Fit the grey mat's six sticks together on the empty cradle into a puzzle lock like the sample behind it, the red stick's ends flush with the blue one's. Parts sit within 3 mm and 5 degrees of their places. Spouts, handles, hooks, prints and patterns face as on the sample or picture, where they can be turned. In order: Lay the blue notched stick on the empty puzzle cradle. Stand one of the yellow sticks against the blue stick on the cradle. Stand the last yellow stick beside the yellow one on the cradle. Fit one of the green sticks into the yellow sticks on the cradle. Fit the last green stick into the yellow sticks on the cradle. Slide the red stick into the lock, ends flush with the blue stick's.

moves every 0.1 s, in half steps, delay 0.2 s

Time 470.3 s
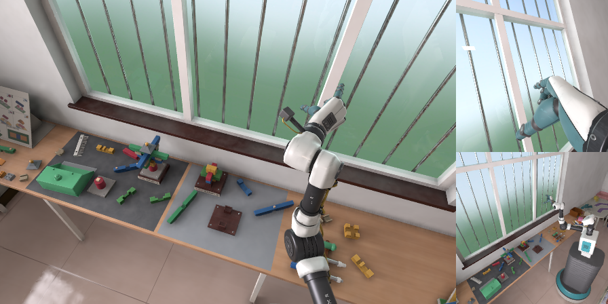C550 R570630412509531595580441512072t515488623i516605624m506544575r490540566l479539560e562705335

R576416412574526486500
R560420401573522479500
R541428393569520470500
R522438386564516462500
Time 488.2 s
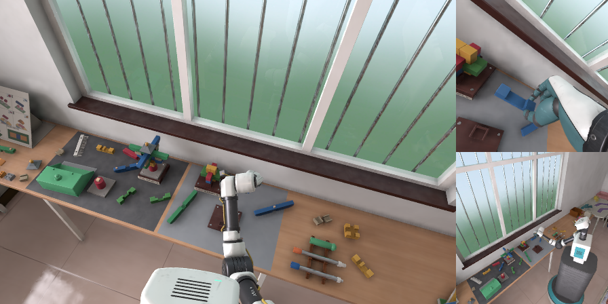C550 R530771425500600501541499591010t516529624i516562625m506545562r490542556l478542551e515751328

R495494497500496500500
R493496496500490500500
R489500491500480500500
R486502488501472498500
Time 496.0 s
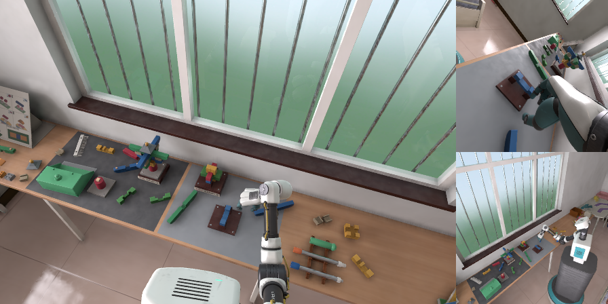C550 R529780403497599513400496509022t515521624i515572625m506543574r490540566l478539560e547756323

R558490473514482499500
R539492483510488499500
R517492491504494500500
R505494496
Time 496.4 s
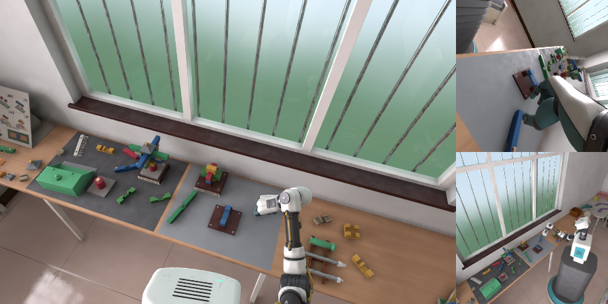C550 R547777397496596528401498489022t515521624i515572625m506543574r490540566l478539560e565755315

hold
hold
B499499500
B497495500
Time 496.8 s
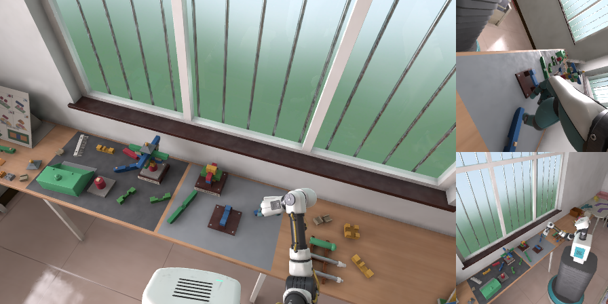C550 R549776396495595530401499487022t515521624i515572625m506543574r490540566l478539560e568754314

B494490500
B490484500
B487479500
B484474500
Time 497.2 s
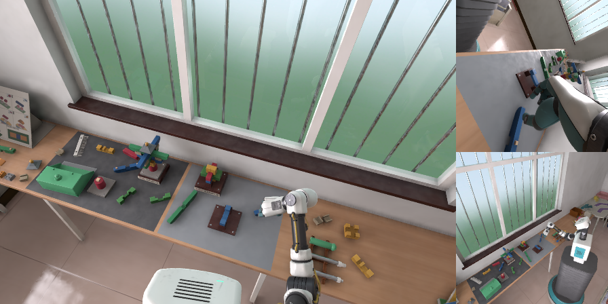C550 R550776395495595530401499487022t515521624i515572625m506543574r490540566l478539560e570754312

B482470499
B479467499
B477464499
B476461500
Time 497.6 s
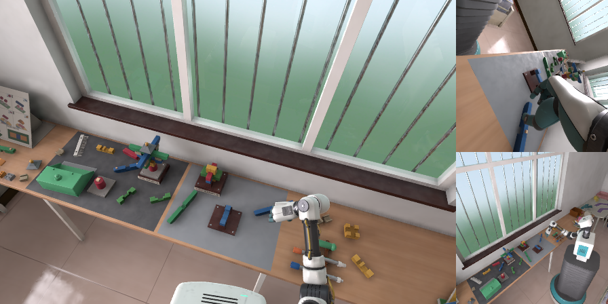C550 R562776389495595530401499487022t515521624i515572625m506543574r490540566l478539560e581754306

B475459500
B474458499
B474458499
B475459499
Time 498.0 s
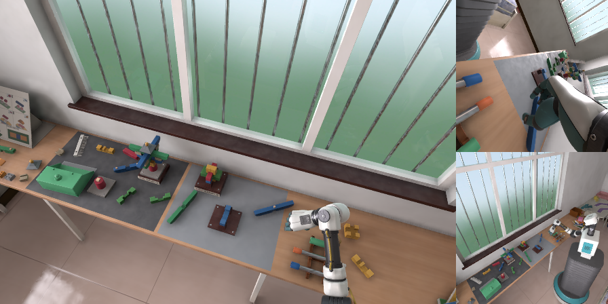C550 R576776381495595530401499487022t515521624i515572625m506543574r490540566l478539560e597754297

B476460500
B477462500
B478465500
B480469499
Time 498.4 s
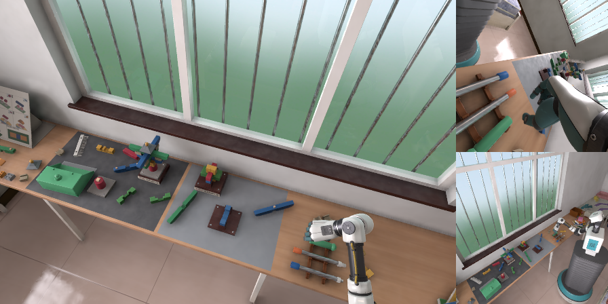C550 R597776369495595530401498487022t515521624i515572625m506543574r490540566l478539560e615754287

B483473499
B486477499
B489481500
B492487500
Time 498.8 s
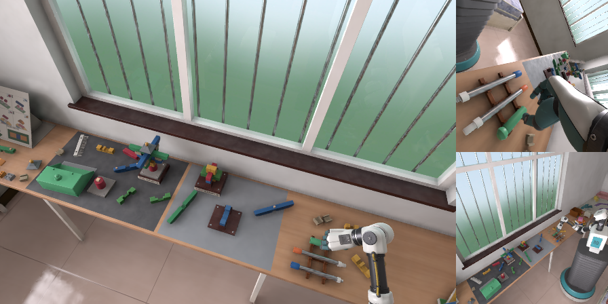C550 R611776361495595530401498487022t515521624i515572625m506543574r490540566l478539560e628754279

B495493500
hold
hold
hold
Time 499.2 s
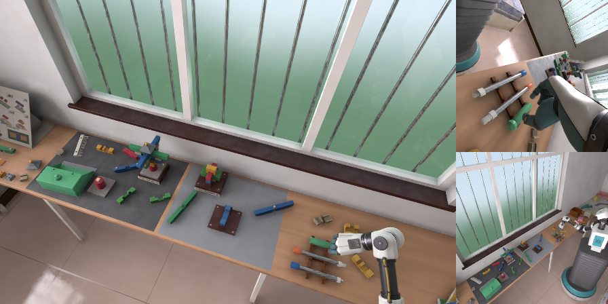C550 R617776358495595530401498487022t515521624i515572625m506543574r490540566l478539560e634754276

hold
hold
hold
hold
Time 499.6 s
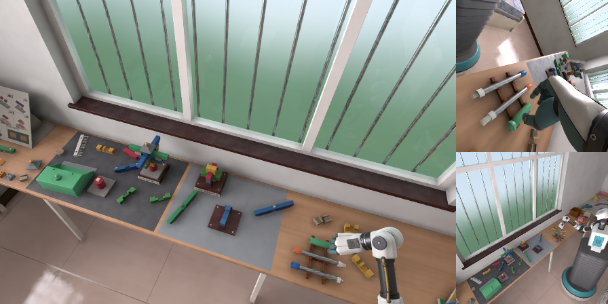C550 R616776358495595530401499487022t515521624i515572625m506543574r490540566l478539560e634754276

hold
R511500492504496500500
R528506486508492502500
R555516476511486504500
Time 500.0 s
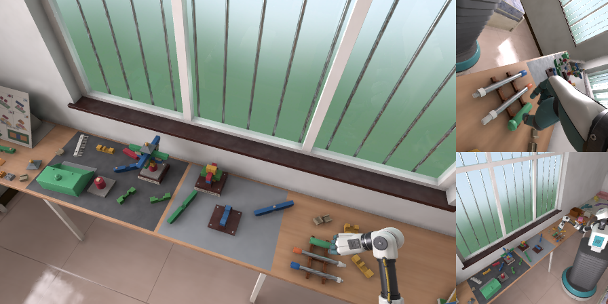C550 R617776358495595530401498487022t515521624i515572625m506543574r490540566l478539560e634754275

R572522469516480504500
R588528462519474506500
R591528459524472506500
R596528459524472506500
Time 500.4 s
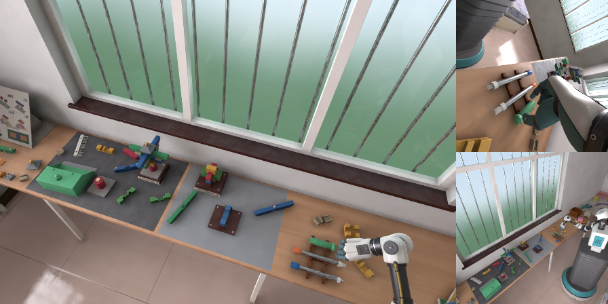C550 R626780354490593536402498479022t515521624i515572625m506543574r490540566l478539560e644751269

R594528458524472506500
R589528463521474507500
R578526466519476506500
R560518474516482504500
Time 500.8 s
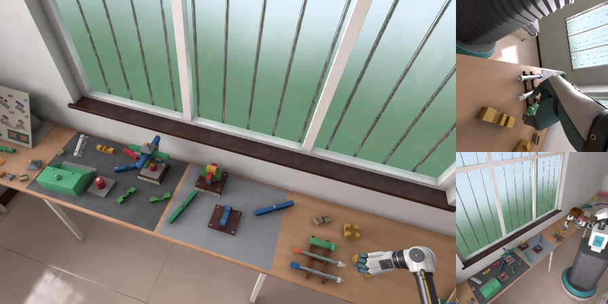C550 R644785347478586547408498460022t515521624i515572625m506543574r490540566l478539560e657743261

R540510481511488501500
R519504490504494500500
hold
hold
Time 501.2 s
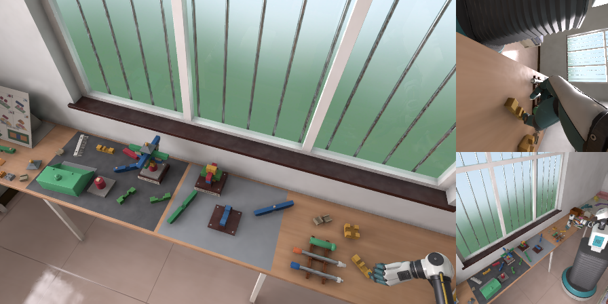C550 R656790342469579552414500449022t515521624i515572625m506543574r490540566l478539560e661739260

hold
hold
R496512500
R494530503
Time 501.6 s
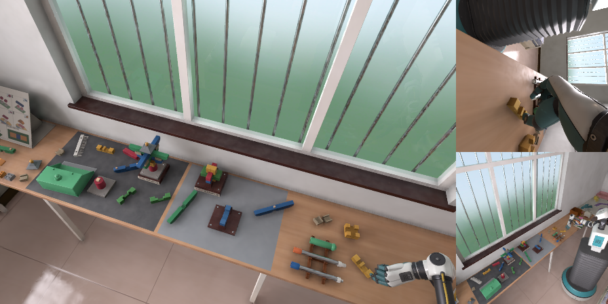C550 R658790342468579552415500448022t515521624i515572625m506543574r490540566l478539560e661739261

R494546503
R496548503
R497542501
R497530498
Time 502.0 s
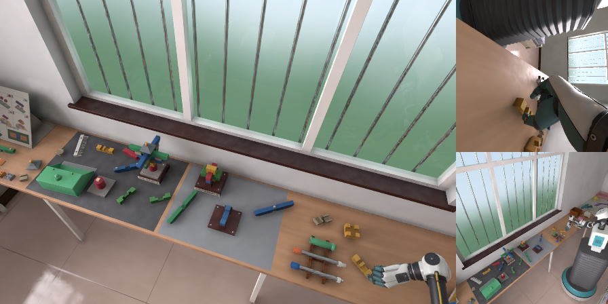C550 R657797343468579552415500448022t515521624i515572625m506543574r490540566l478539560e658741263

R497512496
hold
hold
hold
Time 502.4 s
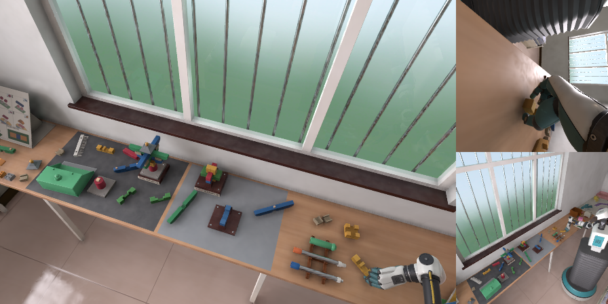C550 R657803343468579552415500448022t515521624i515572625m506543574r490540566l478539560e654743266

hold
hold
hold
R498494499
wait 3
Rt500505500i500497500
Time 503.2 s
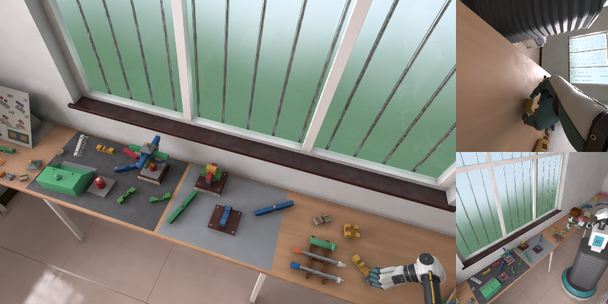C550 R657803343468579552415500448022t515521624i515572625m506543574r490540566l478539560e654743266

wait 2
Rt500504500i500497500
Rt500503500
Rt500503500i500497500
Rt500503500i500497500
Rt500503500
R499496497t500503500i500497500
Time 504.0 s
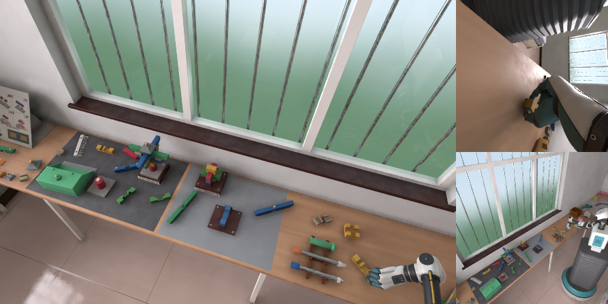C550 R657803343468579552415500448012t515528624i516567625m506543574r490540566l478539560e654743266

Rt500503500i500497500
Rt500502500i500498500
Rt501506498i501494498m500500498r500501498l501500498
Rt501511497i501489497m500500497r500500497
Rm500500497l501501497
Rt501512497i501489497m500500497r500500497
Rm500500497r500500497l501500497
Rm500500497l500500498
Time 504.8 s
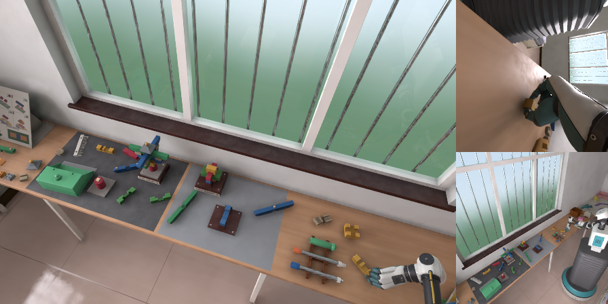C550 R657803343468579552415500448008t515531624i515565625m507543571r490540563l479539558e654743266

Ri502489497m500500497r500500497l500500498
Rm500500497l500500498
hold
R497486498m500500497r500501498l500501498
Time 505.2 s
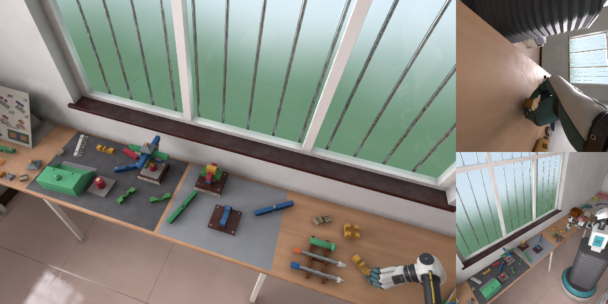C550 R657803343468579552415500448008t515531624i515565625m507543568r490540560l479540555e654743266

R497470498
R493452501497506498500
R481442505490514497500m500501498r500501499l500501499
R469442510484524496500
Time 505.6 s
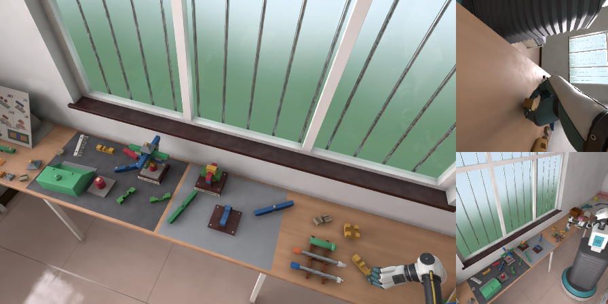C550 R657801343468579552415500448008t515531624i516565625m507543565r490541558l478540553e655743265

R460450514481530497500
R459458516479534497500m500501500r499501499l500501499
R458460518477536496500
R458460518478536495500
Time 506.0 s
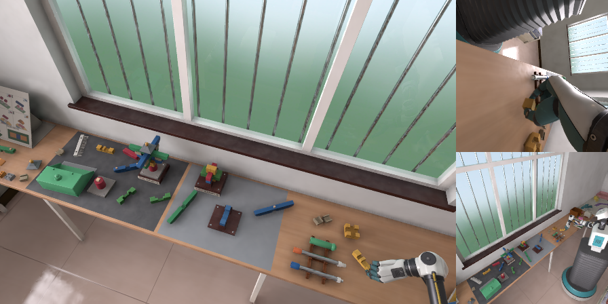C550 R653791345477584549408498460008t515531624i516565625m507544563r490541557l478541552e659741260

R458460518480536496500
R458462518479536497500
R460462519479534497500
R457462520476534498500
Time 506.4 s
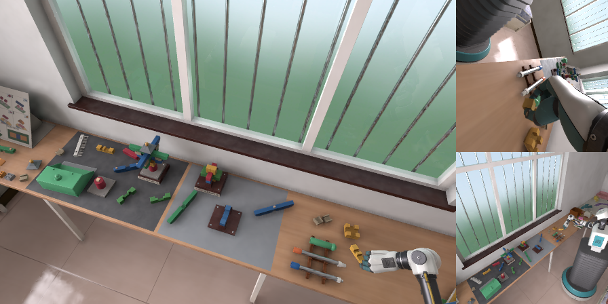C550 R646785348489591540402497481009t515531624i516565625m507545563r490542556l478542551e658743259

R457464520478534499500
R456468521478536502500
R457470520479536504500
R456470521478536506500
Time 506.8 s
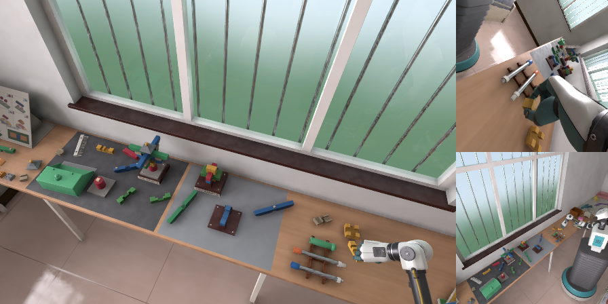C550 R639778351499596527400498505009t515531624i516565625m507545563r490542556l478542551e653746264

R456470521477534508500
R456472521479534509500
R456474521479536509500
R459474521480534507500
